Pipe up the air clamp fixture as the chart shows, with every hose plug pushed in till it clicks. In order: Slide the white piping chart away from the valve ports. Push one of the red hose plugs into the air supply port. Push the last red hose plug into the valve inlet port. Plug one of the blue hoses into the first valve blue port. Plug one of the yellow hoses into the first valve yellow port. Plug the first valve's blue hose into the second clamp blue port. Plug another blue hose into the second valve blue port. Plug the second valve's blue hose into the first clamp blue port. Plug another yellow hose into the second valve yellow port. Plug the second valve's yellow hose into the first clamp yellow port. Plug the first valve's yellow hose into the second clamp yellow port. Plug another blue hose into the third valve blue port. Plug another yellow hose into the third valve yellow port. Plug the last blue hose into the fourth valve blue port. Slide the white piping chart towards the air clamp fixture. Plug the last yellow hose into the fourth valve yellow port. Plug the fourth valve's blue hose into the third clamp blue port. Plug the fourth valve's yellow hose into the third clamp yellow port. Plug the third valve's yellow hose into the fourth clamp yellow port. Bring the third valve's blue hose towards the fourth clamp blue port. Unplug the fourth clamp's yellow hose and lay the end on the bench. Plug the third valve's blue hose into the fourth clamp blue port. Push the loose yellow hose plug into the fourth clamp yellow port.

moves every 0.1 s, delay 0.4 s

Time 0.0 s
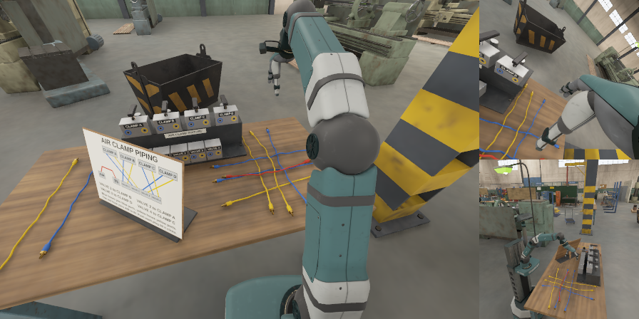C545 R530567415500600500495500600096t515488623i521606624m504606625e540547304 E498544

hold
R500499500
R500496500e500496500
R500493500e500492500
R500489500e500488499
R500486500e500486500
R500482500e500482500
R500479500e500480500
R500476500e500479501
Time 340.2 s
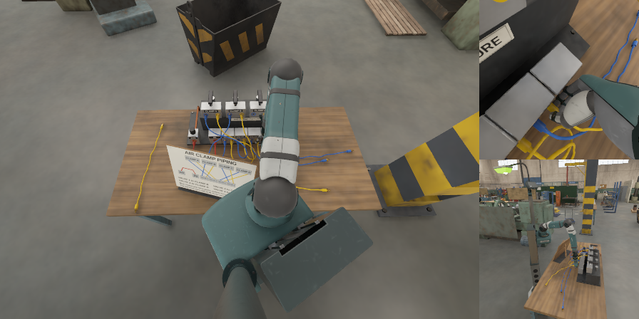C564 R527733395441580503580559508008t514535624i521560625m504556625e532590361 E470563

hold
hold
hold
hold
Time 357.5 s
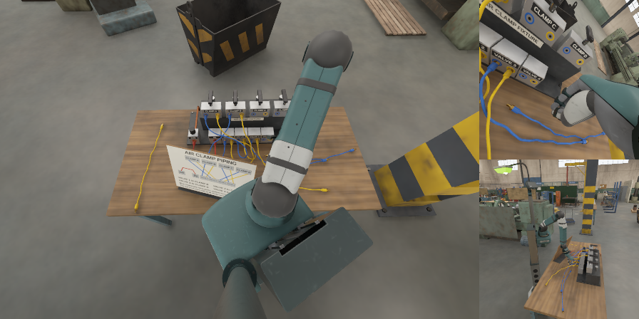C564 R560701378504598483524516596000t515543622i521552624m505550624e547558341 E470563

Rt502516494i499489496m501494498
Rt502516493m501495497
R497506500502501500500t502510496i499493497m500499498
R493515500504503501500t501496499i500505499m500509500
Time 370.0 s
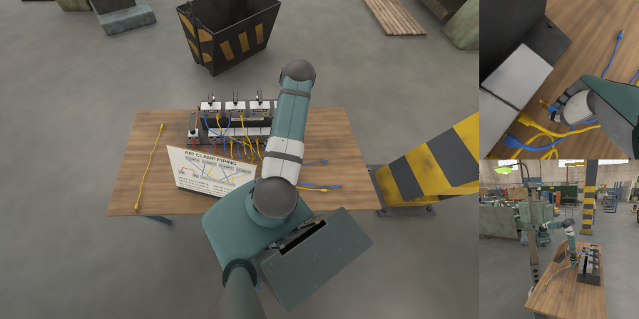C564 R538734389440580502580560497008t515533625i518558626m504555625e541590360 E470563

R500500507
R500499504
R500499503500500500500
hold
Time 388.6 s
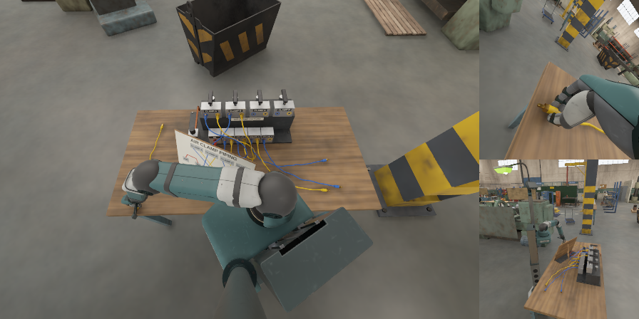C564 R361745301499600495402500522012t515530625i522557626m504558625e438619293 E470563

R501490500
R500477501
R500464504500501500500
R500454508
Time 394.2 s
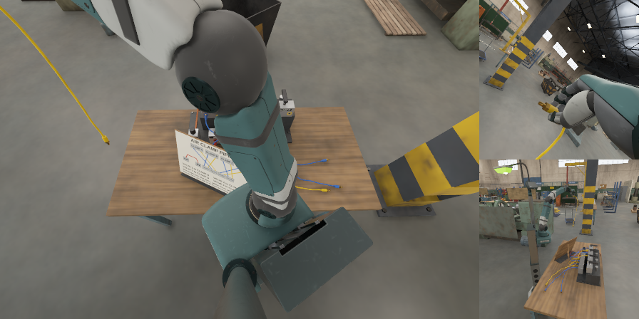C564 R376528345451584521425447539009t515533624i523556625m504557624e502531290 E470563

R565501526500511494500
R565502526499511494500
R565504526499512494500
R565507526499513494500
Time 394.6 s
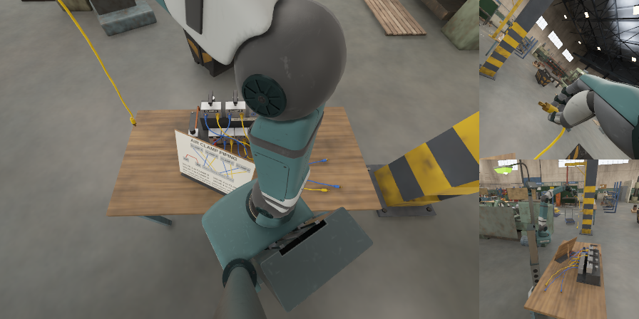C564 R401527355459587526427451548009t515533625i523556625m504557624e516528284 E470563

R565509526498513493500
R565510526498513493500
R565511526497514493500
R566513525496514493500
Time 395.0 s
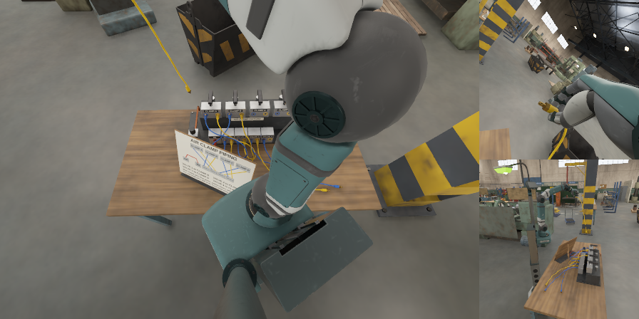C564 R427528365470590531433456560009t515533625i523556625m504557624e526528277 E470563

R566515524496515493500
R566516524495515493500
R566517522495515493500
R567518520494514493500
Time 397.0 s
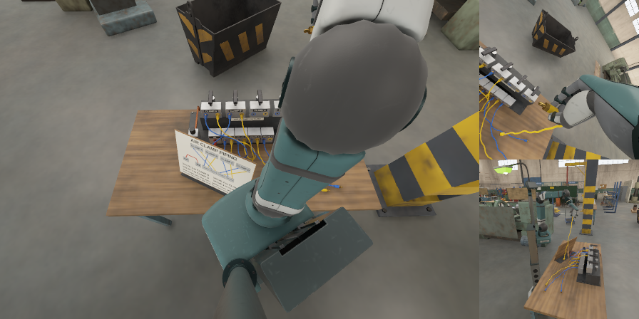C564 R558569381513597481509518598009t515533624i523556625m504557624e523528281 E470563

R570526487490508505500
R569526486490508506500
R568527483490507507500
R566528481490507508500
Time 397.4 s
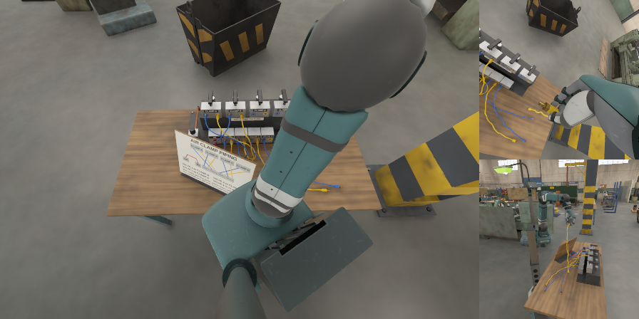C564 R585579377505594466523533592009t515533624i523556625m504557624e533530295 E470563

R563532480491507509500
R556538483492506509500
R532548492495504506500
R505557502497502503500
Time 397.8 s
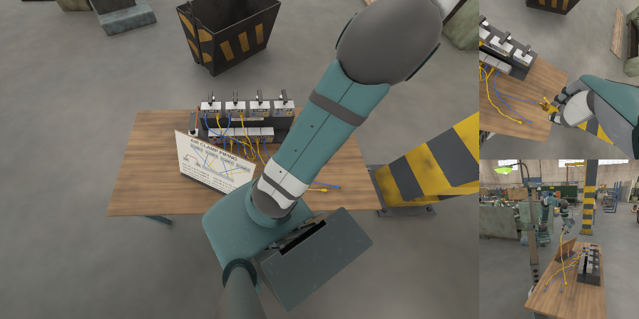C564 R611590371492587452529548583009t515533624i523556625m504557625e551538309 E470563

R481559509499499501500
R469558512500498500500
R465557513
R463556511
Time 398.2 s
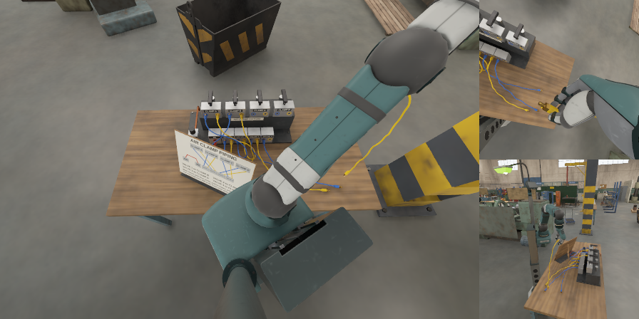C564 R628607366479580444529559575009t515533624i523556625m504557625e565549316 E470563

R462555508500502500500
R460554506500504500500
R460554504501507500500
R459553503501509499500
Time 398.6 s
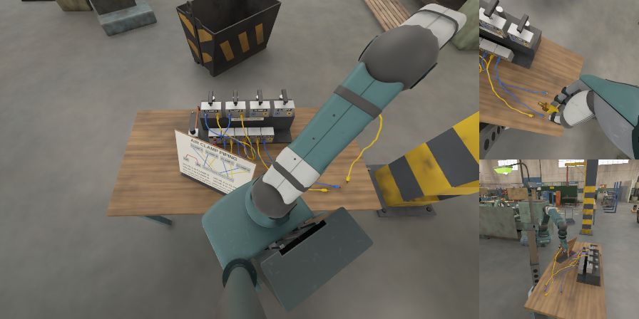C564 R617632371479580443527560575009t515533624i523556625m504557624e561547318 E470563

R459553501501510500500
R458552499500511500500
R459553499500512500500
R459553499500513500500
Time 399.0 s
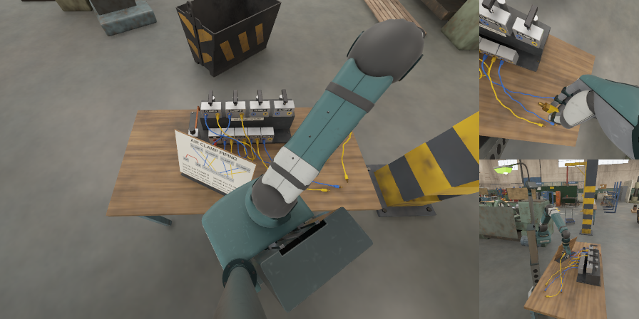C564 R600655373475580445533560573009t515533624i523556625m504557624e558548323 E470563

R460554500500515500500
R462554502500518500500
R465555505500524500500
R468554508499530500500
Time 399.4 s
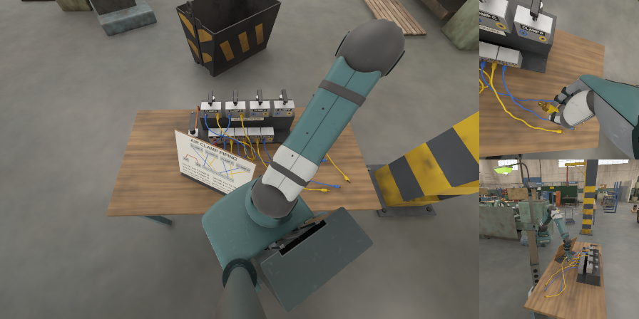C564 R582677373466580449544561566009t515533624i523556625m504557624e556553330 E470563

R472551509499534500500
R476548511499535500500
R477546511498536499500
R478544512497534499500
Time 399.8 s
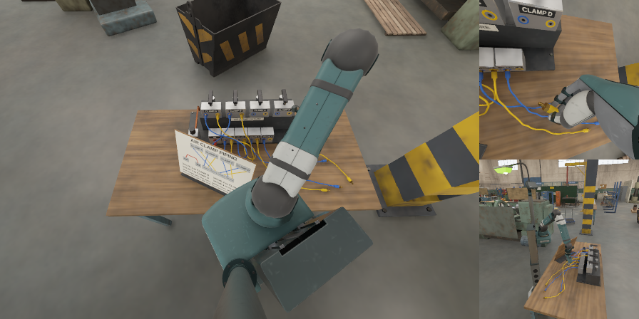C564 R566700374453579461561561550009t515533624i523556625m504557624e555565342 E470563

R481539515495529500500
R485533519492522500500
R489524518492515501500
R493516515493509501500
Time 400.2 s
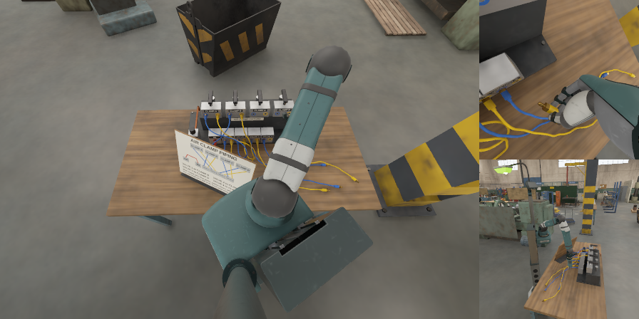C564 R555720379439578486577562512009t515533624i523556625m504557624e552580353 E470563

R496508508
R499502502499501500500
hold
hold
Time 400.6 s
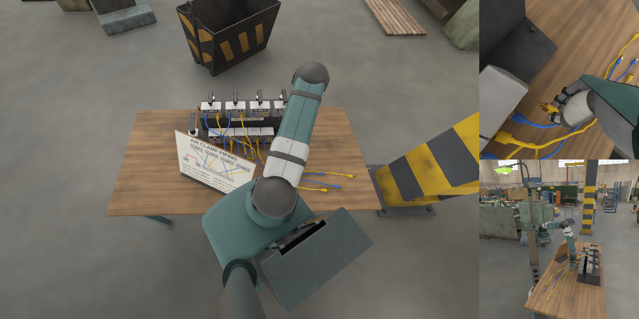C564 R549733387436577495576562483009t515533624i523556625m504557625e549593358 E470563

R500500500
hold
hold
hold
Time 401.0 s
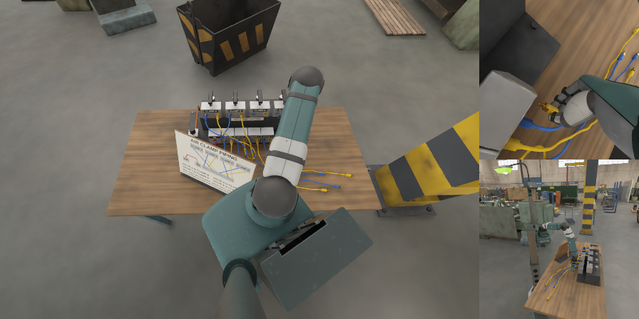C564 R548734388436577495576562480009t515533624i523556625m504557625e548594359 E470563

hold
hold
R500501506498501500500
R499501512496502501500
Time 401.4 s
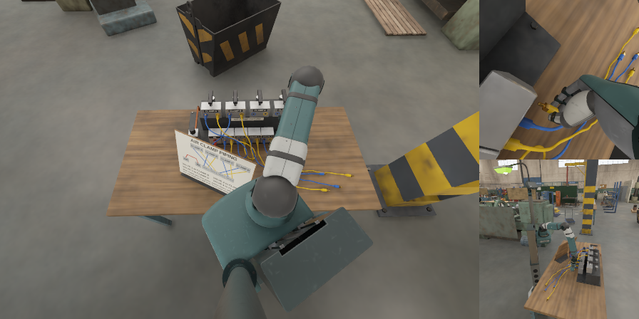C564 R548734388436577495576562480009t515533624i523556625m504557625e548594359 E470563

R499500513
R499500510
R499500507500500500500
R500500507
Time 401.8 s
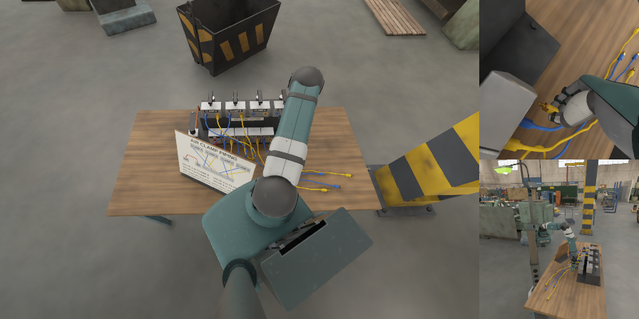C564 R548734390436576494575562477009t515533624i523556625m504557625e548596360 E470563

hold
hold
hold
R500499502502501499500
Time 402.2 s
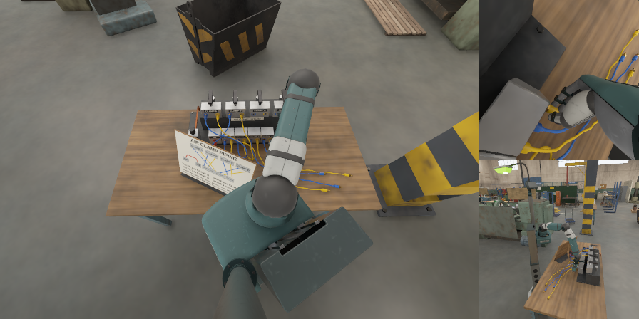C564 R548734394436576493575561476009t515533624i523556625m504557625e547598360 E470563

R500499502503502499500
R500499504502502499500
R500499506
R500499508
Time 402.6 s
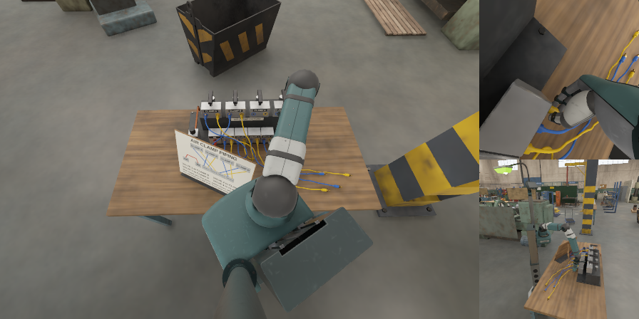C564 R548734394436576493575561476009t514533624i523556625m504558625e547598360 E470563

R500498509
R500498508
R500498509
R500498510
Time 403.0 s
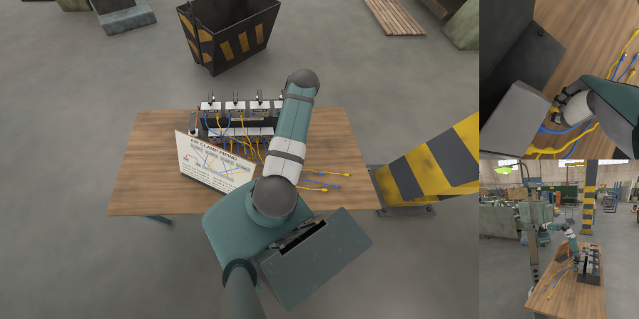C564 R548734395436577496576561476009t513533624i523556625m504558625e546598361 E470563

R501498511
R500498510
hold
hold
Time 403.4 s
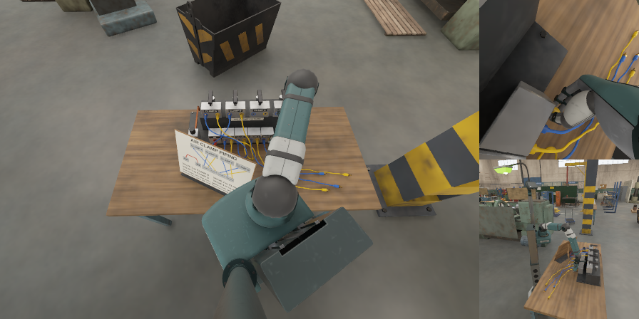C564 R547734397436577495575561476008t512534624i523557626m504558625e546598361 E470563

hold
R501498510
R501498511
R502498511
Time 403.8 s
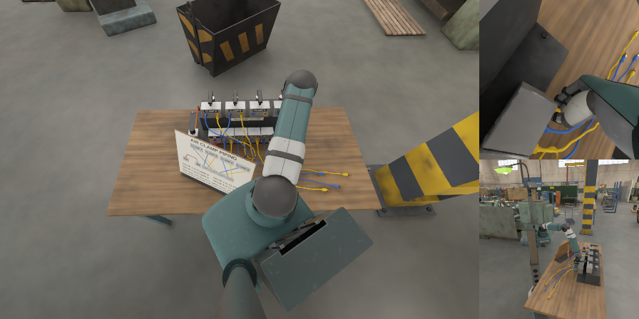C564 R547734397436577495575561475008t511535624i523558626m504560625e545598361 E470563

hold
R500498507
R499498507502499500500
R499499507
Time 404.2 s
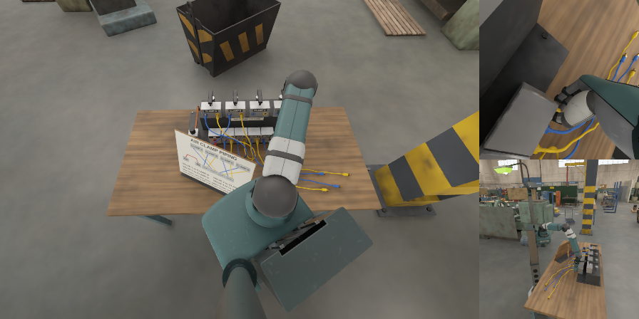C564 R547734398436577495575561475008t510536623i523558626m504560625e545599361 E470563

R500500507
R501500507
R502500507
R501499507
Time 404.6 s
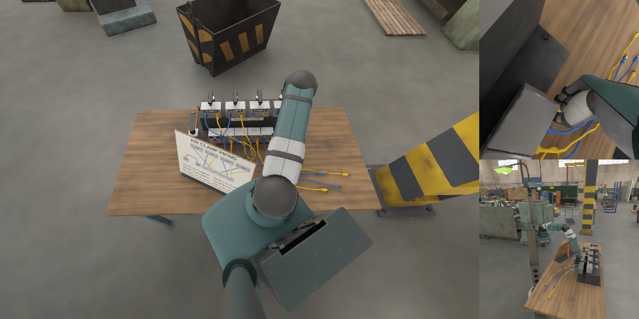C564 R547734398436577495576561476008t510536623i523558626m504560625e545599361 E470563

hold
hold
hold
R500499504
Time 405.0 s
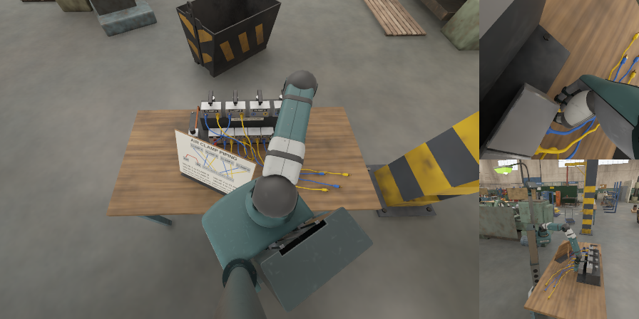C564 R547734398436577495576561476008t510536623i523558626m504560625e546599361 E470563

R500499501501500500500
R500499499500500500500
R500500497
R500500497
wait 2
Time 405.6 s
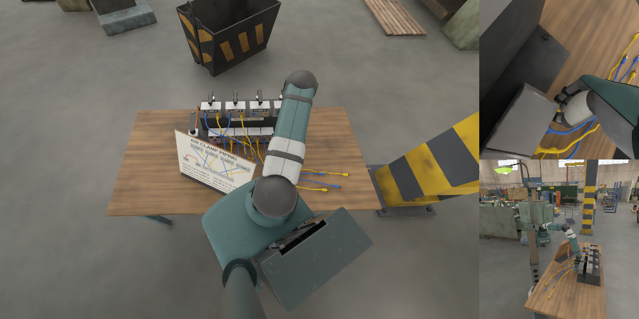C564 R547734398436577495576561476008t511536624i523558626m504560625e546598361 E470563

Rt505520493i497485494m500492497
Rt504509497i498495497m500498498
Rt504496500i498505499m500505500
Rt503492501i499509500m500508500
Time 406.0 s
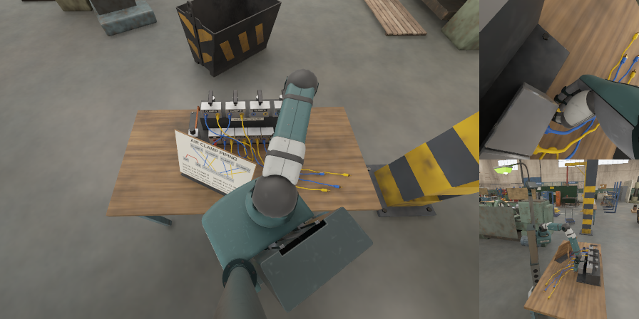C564 R547734397436577495576561477008t512535624i523558626m504559625e546598360 E470563

Rt503491500i499510500m500508500
Rm500505500
Rt500497500i499502500m500501500
hold
R503496498500501500500t500501500i500499500
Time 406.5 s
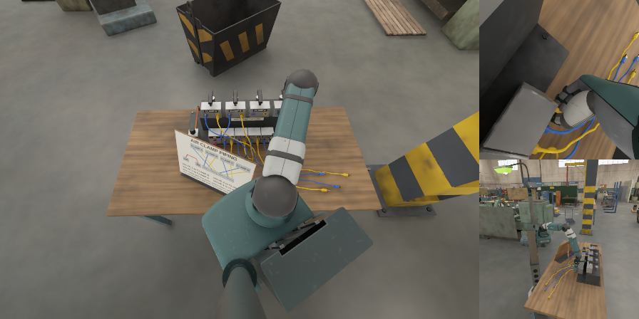C564 R547734397436577495576561476019t515530624i522564625m504565625e546598361 E470563

R508490495500502500500t500501500
R512481487500504500500
R514473476500505500500
R510473464500505500500
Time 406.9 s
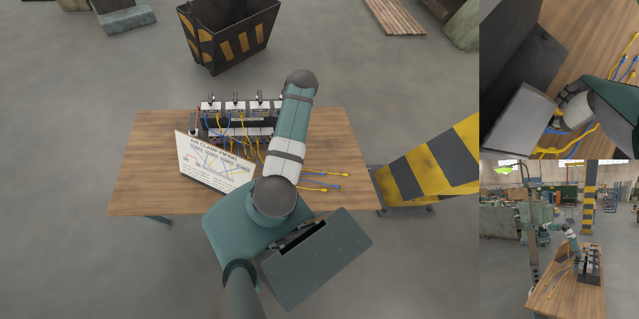C564 R547733397436577495576561476027t515525624i521568625m504567625e546597360 E470563

R502478455499505500500
R495486454499504500500
R491493460
R491498469
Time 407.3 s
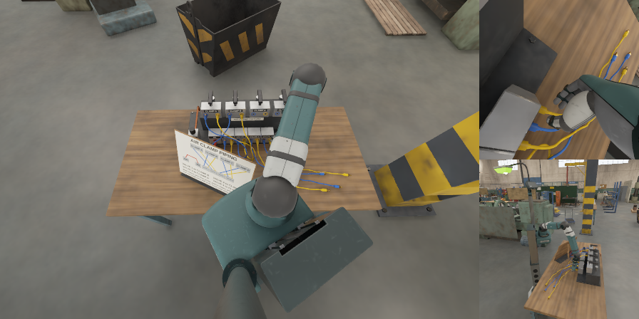C564 R552725390436577499574561472026t515526624i521567625m504567625e550585356 E470563

R493499477
R495500486499501500500
hold
R499500499
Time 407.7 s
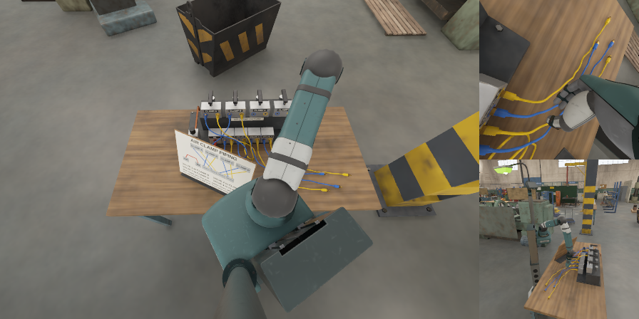C564 R551720372436577502573561469026t515526624i521567625m504567625e552577351 E470563

hold
hold
B497500497
B490500489
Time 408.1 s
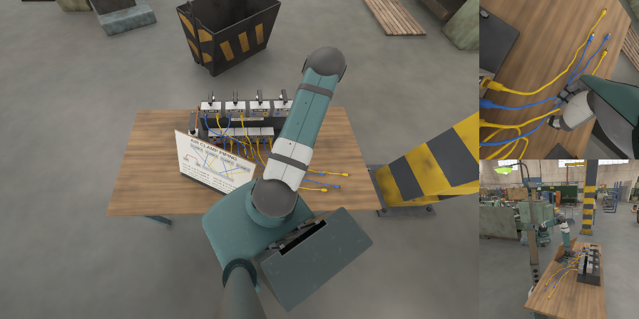C564 R549720367436577503572561468026t515526624i521567625m504567625e552576351 E470563

B479500476
B467501462
B457502449
R503499498 B448503439
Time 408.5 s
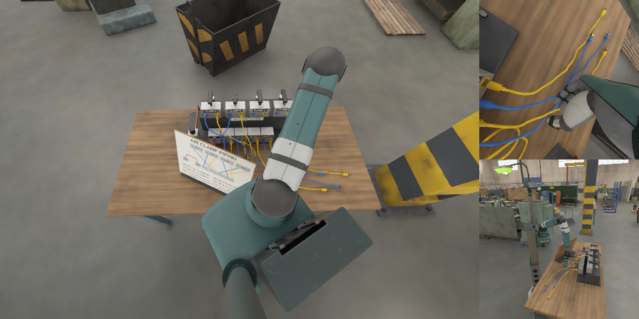C564 R550720367436577502572561467026t515526624i521567625m504567625e553576350 E470563

B441504433
R501500499 B435504428
B432505424
B431505422
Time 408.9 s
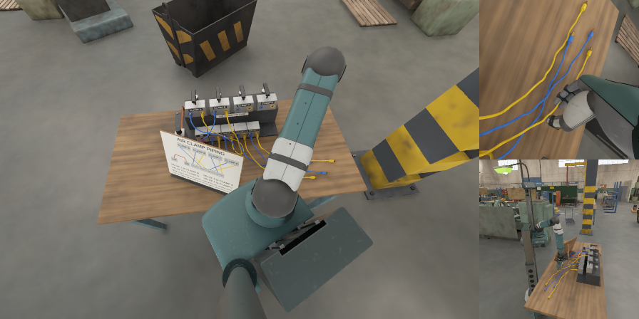C564 R549720367436577502572561467026t515526624i521567625m504567625e552576350 E470563

B432505423
B434505427
B439504432
B445503440
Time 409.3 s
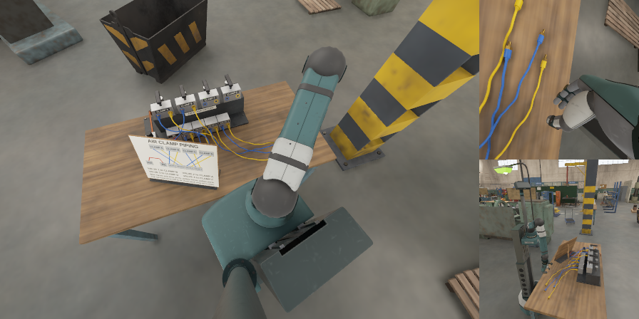C564 R549720367436577502572561467026t515526624i521567625m504567625e552576351 E470563

B454503449
R498500501 B464502459
B475501472
B486501487
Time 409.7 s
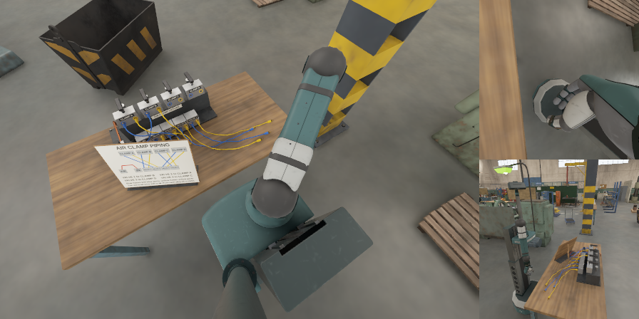C564 R549720367436577502572561468026t515526624i521567625m504567625e549576354 E470563

R497500502 B498501492
B510501489
B521500477
B531500462
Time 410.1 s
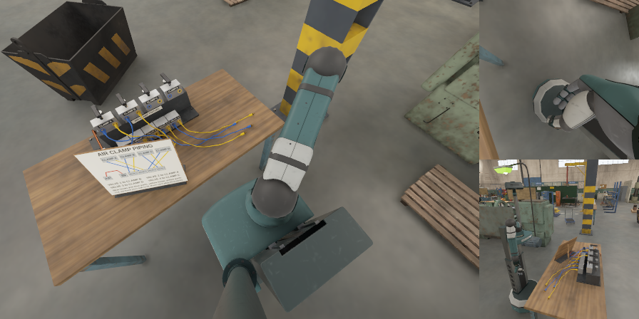C564 R549720367436577502572561468026t515526624i521567625m504567625e552576351 E470563

R500501501500500500500 B541499451
B549498441
R500501501 B557497433
B563496427
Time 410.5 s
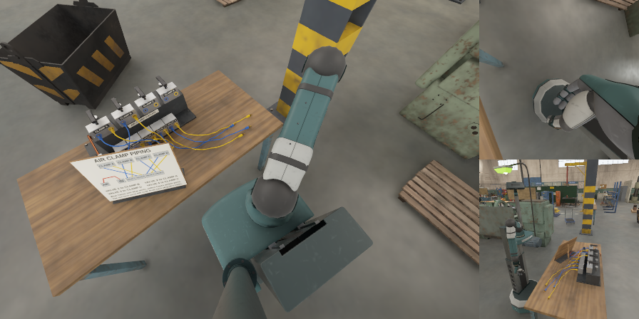C564 R549720367436577502572561468026t515526624i521567625m504567625e552576351 E470563

R501500501 B567495423
B570495420
B571495421
B570495422
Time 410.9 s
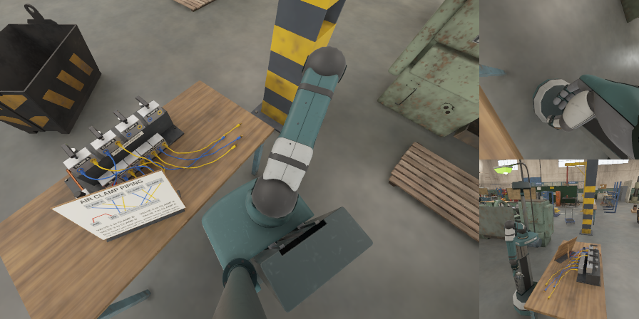C564 R550720367436577503572561468026t515526624i521567625m504567625e552576351 E470563

B567495424
B562495430
B556496437
B549496447
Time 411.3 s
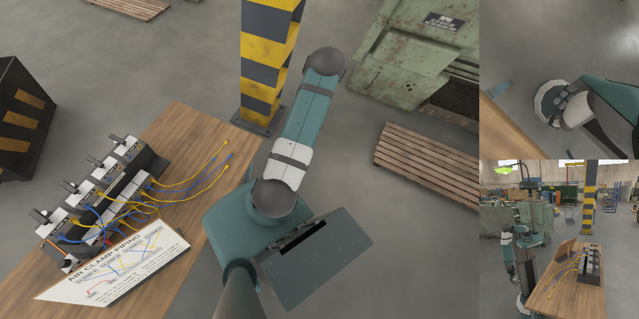C564 R550720367436577502572561468026t515526624i521567625m504567625e553576351 E470563

B540497458
R500500499 B531498468
B520498481
B509499492
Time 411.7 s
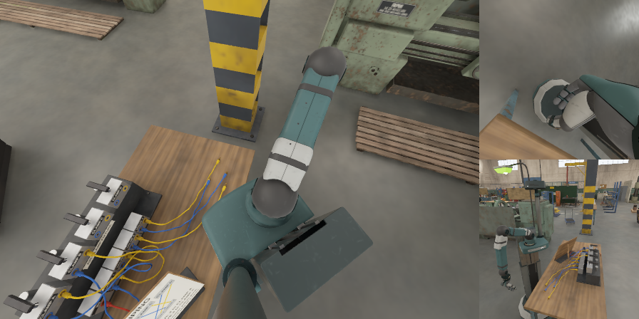C564 R550720367436577502572561468026t515526624i521567625m504567625e553576350 E470563

R500499498
hold
hold
hold
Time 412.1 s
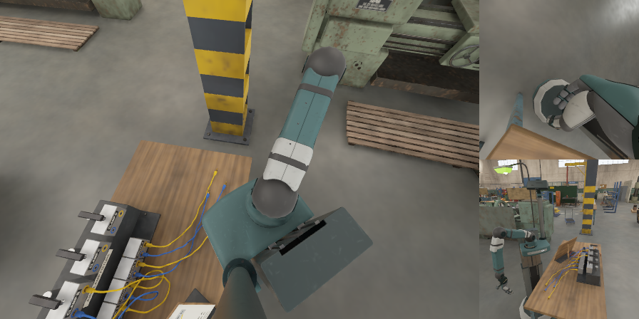C564 R550720367436577502572561467026t515526624i521567625m504567625e552576350 E470563

B500500500 E501500
E513500
E536500
E567500
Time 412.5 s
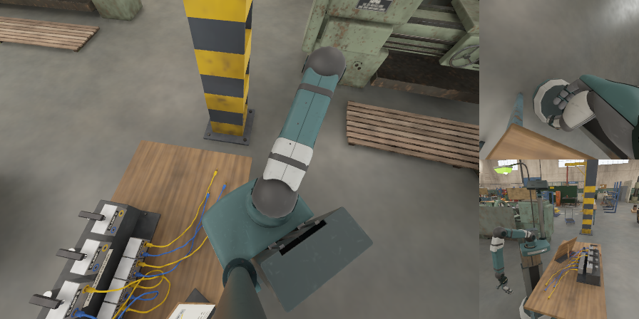C564 R549720367436577502572561468026t515526624i521567625m504567625e552576350 E470563

E599500
E627500
E647500
E659500
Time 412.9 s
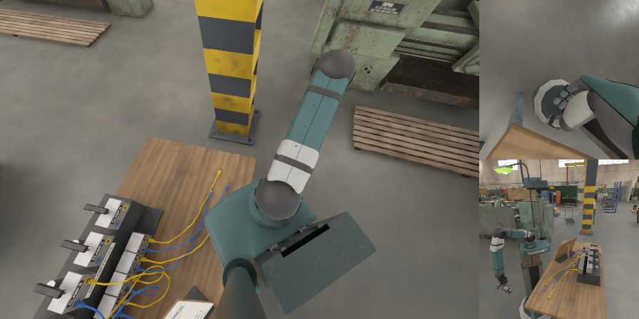C564 R565720360437577510568561459026t515526624i521567625m504567625e566576344 E476563

E660500
E651500
E632500
E606500
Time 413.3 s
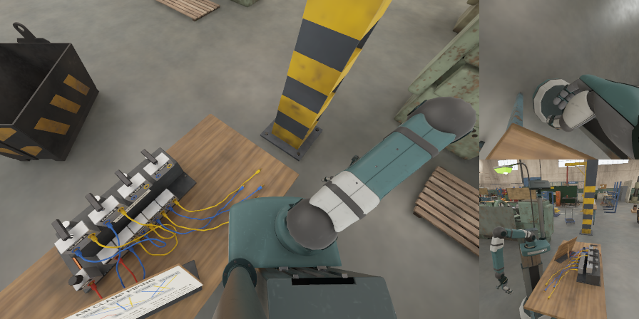C564 R624720306452577542535561429026t515526624i521567625m504567625e616576291 E509563

E573500
hold
hold
hold
